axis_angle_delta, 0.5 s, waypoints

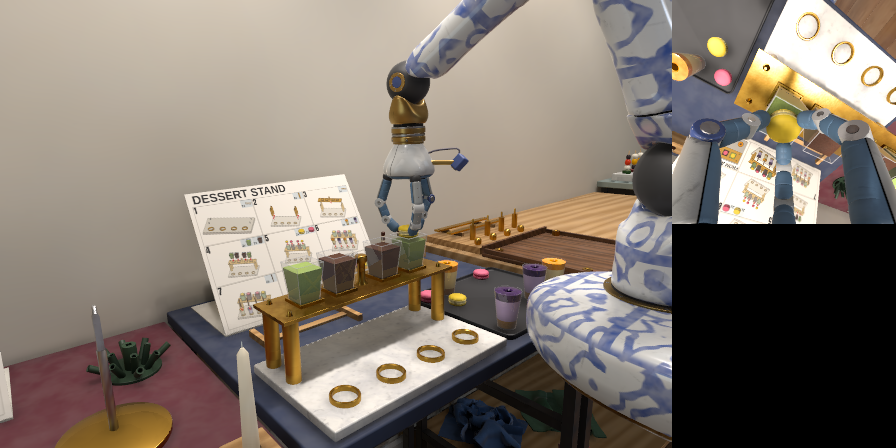R 423 156 208, 0 0 -100, -3 100 0, 33, tips 0 -25 146, 20 12 146, -22 12 146. Base. Camera -152 753 399, 78 -58 -22, -61 -79 -4

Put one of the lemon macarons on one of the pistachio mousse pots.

position: 0.0 0.0 0.0; rotation: -0.01 0.00 1.00 0.5; gripper: 3.9; thumb: 0.0 -0.3 0.0; index: 0.4 0.2 0.0; middle: -0.2 0.1 0.0
base: 0.0 0.0 0.0
